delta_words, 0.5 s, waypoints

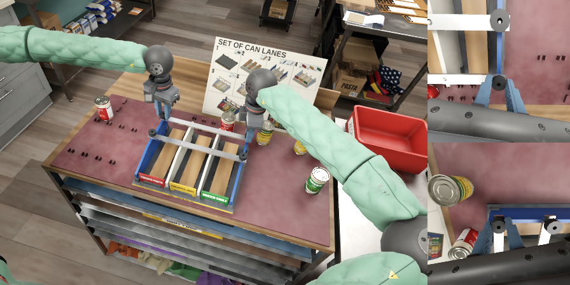R 164 644 605, 0 100 0, -5 0 -100, 25. L -131 643 688, 0 100 0, -88 0 47, 25. Camera 756, 5 75 66, 100 -7 0

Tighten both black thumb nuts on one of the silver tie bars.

R right 1 cw 62 close 6 L right 0 cw 62 close 6
